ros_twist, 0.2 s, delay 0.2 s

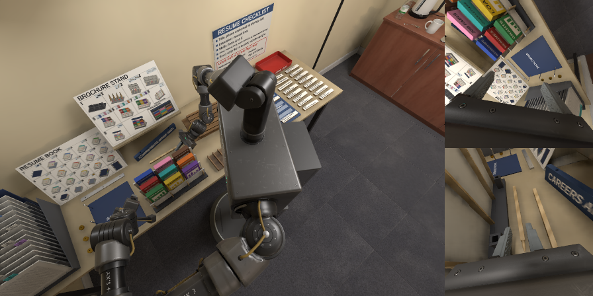R 388 -330 61, 71 40 -57, 49 -87 0, 30. L 532 74 356, 34 -45 -83, 44 85 -28, 98. Base. Camera 158 306 1184, -3 -49 -87, -99 12 -3

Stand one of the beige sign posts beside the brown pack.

right_twist: {linear: {x: -0.002, y: -0.001, z: -0.097}, angular: {x: 0.00, y: 0.00, z: 0.00}}
right_gripper: {position: 0.030}
left_twist: {linear: {x: 0.000, y: 0.000, z: 0.000}, angular: {x: 0.00, y: 0.00, z: 0.00}}
left_gripper: {position: 0.098}
cmd_vel: {linear: {x: 0.000, y: 0.000}, angular: {z: 0.00}}
